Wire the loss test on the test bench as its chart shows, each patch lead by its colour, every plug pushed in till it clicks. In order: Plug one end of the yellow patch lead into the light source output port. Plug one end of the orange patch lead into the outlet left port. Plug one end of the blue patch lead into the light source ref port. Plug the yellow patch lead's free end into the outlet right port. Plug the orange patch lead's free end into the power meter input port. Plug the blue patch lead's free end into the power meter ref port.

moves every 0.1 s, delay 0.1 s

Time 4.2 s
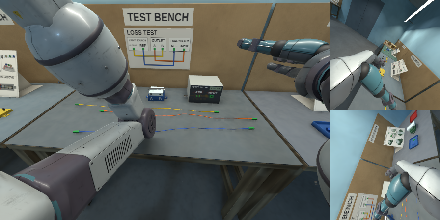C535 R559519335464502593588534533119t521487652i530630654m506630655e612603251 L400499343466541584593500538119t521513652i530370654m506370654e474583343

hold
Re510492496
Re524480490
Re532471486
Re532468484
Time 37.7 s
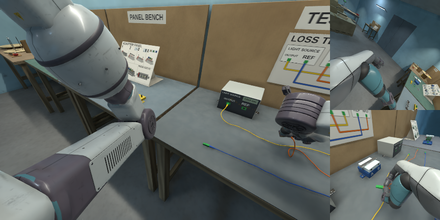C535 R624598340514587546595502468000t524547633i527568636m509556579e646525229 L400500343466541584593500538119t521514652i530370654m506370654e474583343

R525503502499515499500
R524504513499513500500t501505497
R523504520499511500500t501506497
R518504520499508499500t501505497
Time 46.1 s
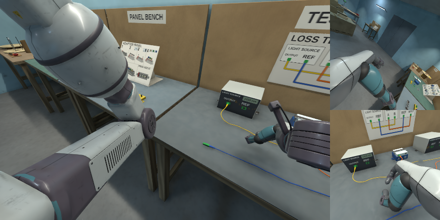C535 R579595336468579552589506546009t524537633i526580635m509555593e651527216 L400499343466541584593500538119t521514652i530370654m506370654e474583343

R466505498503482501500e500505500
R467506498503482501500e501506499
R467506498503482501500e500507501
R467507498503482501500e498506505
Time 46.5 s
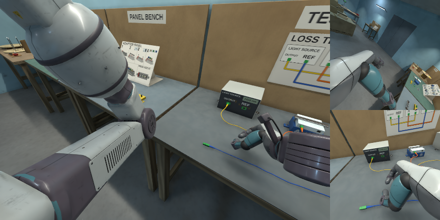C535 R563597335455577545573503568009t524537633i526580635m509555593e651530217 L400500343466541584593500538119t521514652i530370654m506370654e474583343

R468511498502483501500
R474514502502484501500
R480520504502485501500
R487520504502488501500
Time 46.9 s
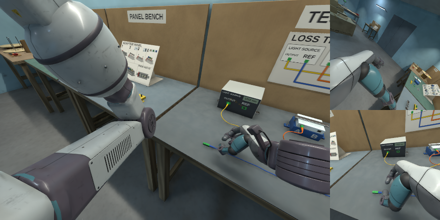C535 R552602334446576536557502582009t524537633i526580635m509555593e650531219 L400499343466541584593500538119t521514652i530370654m506370654e474582343

R493517504502492501500
R497510503
R500504501500499500500
Re499497501
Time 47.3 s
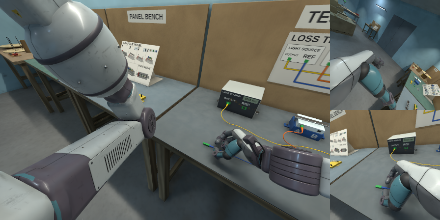C535 R548607335442575532548501588009t524537633i526580635m509555593e650536221 L400499343466541584593500538119t521514652i530370654m506370654e473582343

hold
hold
R500501501
hold
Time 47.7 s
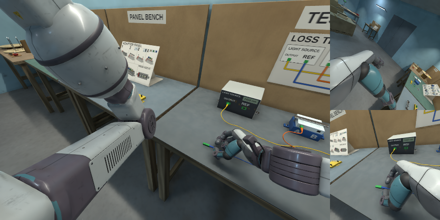C535 R549608335442575531548501588009t524537633i526580635m509555593e650536221 L400499343466541584593500538119t521514652i530370654m506370654e474583343

R500500500
Rt500501500i500499500
R498501504500501500500t500503500i500496500
R496504509501502500500i500498499
R496506511t500499500i500500501
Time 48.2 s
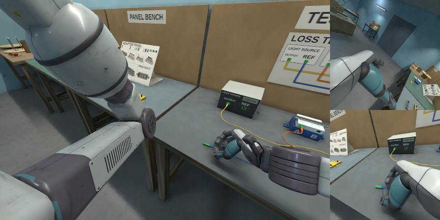C535 R548608337442575532549500587006t524539633i526577635m509555593e649537223 L400499343466541584593500538119t521514652i530370654m506370654e474583343

R497507509500502500500t500498500i500500501
R498507505t501503499i501496499m500499498
R499507501t500500501i500499500m499500500
R500504500t500500501i500499500e500501501
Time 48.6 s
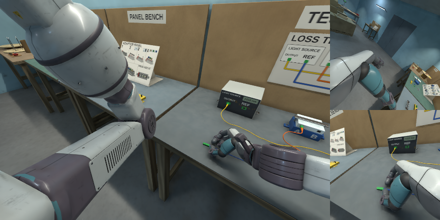C535 R547611340443575533551500586004t524540632i527575635m509554592e648540226 L400499343466541584593500538119t521514652i530370654m506370654e474583343

Rt500503499i500497499m500500499e500497501
Rt500501500i499500500m500500501
Ri500501500
hold
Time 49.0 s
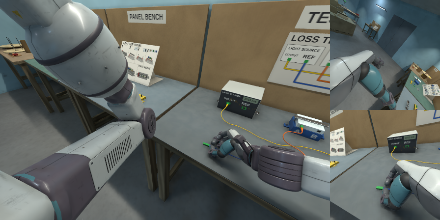C535 R547612340443575534551500586003t524541633i527575635m508554592e648539226 L400499343466541584593500538119t521514652i530370654m506370654e474583343

R500501500
R500502500
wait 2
R500500500t499501500i500499500
Rt499504500i500496500
hold
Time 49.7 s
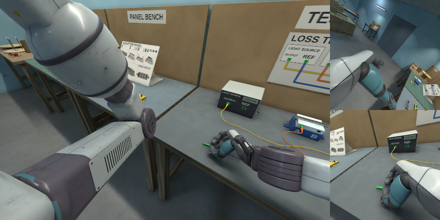C535 R547612340443575534551500586003t525541633i527575635m508555593e648540227 L400499343466541584593500538119t521514652i530370654m506370654e474583343

Rt500504500i501495500
R500500501t500503500i501495500
Rt500503500
Rt499503500i500495500
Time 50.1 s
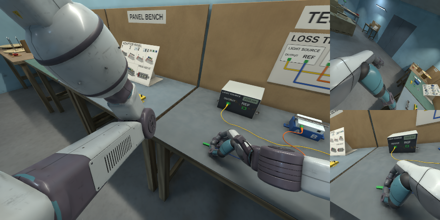C535 R547612340443575534551500586000t525546633i528568635m508555593e648540227 L400499343466541584593500538119t521514652i530370654m506370654e474583343

Rt500504500
Rt500500499i500499499
Rt501503498i501497497m500500497
R500500500t500504497i501495496m500499496
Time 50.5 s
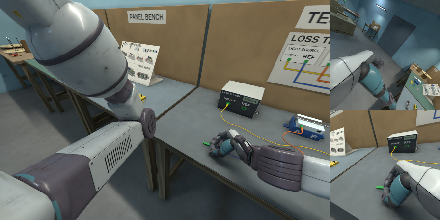C535 R547612340443575534551500586000t524547633i527568636m508555593e648539227 L400499343466541584593500538119t521514652i530370654m506370654e474583343

Rt500502499i500498499m500500496
Rm500500496
Rm500500496
R500499500t500503499i500497499m500500496
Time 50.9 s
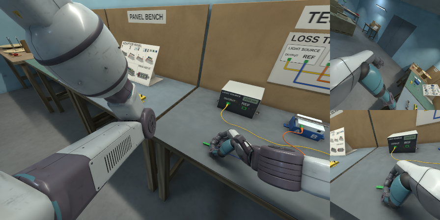C535 R547612340443575534551500586000t524546633i527568635m508554587e648539227 L400499343466541584593500538119t521514652i530370654m506370654e474583343

R500495500
R501489500500502500500m500500497
R502484501500506500500
R503482502500510500500
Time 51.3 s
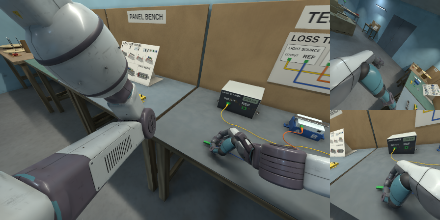C535 R548608340444575536554500584000t524547633i527568636m508554583e648538226 L400499343466541584593500538119t521514652i530370654m506370654e474583343

R505481504499514500500i501496498m500501499
R506482505499517500500e494489515
R509486507499518499500t500504498i501495497m500501498e492492518
R512492510499518499500t501505498m500500498e492496519
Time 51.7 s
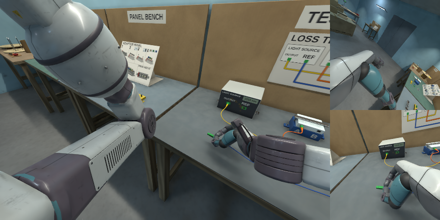C535 R550600342452575546570501571000t524547633i528568636m508555582e647535229 L400499343466541584593500538119t521514652i530370654m506370654e474583343

R514497512499518499500i501494497m500500498
R515499513499518499500t501506497i501493496
R516499513499519499500t501507497m500500499
R516500513499519499500
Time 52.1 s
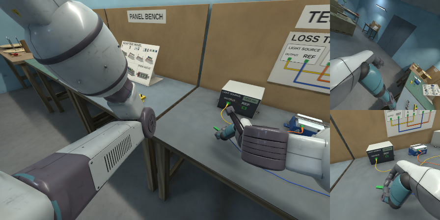C535 R557599347467576556586501550000t524547633i527567636m508555580e643535237 L400499343466541584593500538119t521514652i530370654m506370654e473582343

R516500514499519499500
R516501514499519499500e486499524
R515501513499519499500
R515500513499518499500
